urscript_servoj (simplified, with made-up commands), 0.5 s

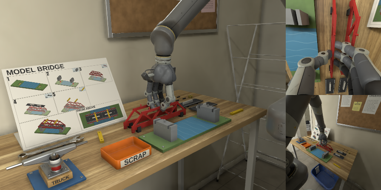R joints 5 27 24 112 -32 46 23, 569 132 81, 10 -1 -99, 99 -6 11, 0, tips 0 -14 175, 30 10 178, 0 10 178, -30 10 178. Torso joints 793. Camera -58 759 370, 73 -63 -27, -66 -75 -4
servoj([0.0825, 0.4674, 0.4249, 1.9473, -0.5632, 0.8062, 0.4067])
rq_move(254)
set_thumb([0.000, -0.014, 0.175])
set_index([0.030, 0.010, 0.178])
set_middle([0.000, 0.010, 0.178])
set_ring([-0.030, 0.010, 0.178])
set_torso([0.793])

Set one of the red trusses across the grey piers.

servoj([0.1112, 0.3774, 0.4552, 1.9427, -0.5257, 0.9056, 0.3270])
rq_move(255)
set_thumb([0.000, 0.006, 0.165])
set_index([0.030, 0.000, 0.173])
set_middle([0.000, 0.001, 0.174])
set_ring([-0.030, -0.002, 0.173])
